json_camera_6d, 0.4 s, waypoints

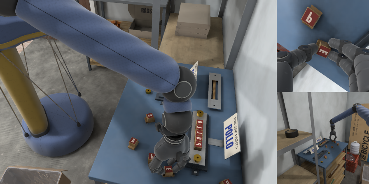R 99 255 772, 0 71 70, 91 -30 30, 21, tips 0 -22 177, 15 21 178, -15 22 179. Base. Camera 761, -1 -71 -70
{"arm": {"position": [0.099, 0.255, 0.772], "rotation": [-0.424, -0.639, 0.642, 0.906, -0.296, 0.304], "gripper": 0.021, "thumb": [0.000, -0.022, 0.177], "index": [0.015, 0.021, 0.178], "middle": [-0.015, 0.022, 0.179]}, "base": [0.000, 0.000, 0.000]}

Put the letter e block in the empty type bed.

{"arm": {"position": [0.099, 0.255, 0.772], "rotation": [-0.424, -0.639, 0.642, 0.906, -0.296, 0.304], "gripper": 0.000, "thumb": [0.000, -0.011, 0.173], "index": [0.015, 0.013, 0.175], "middle": [-0.015, 0.013, 0.175]}, "base": [0.000, 0.000, 0.000]}
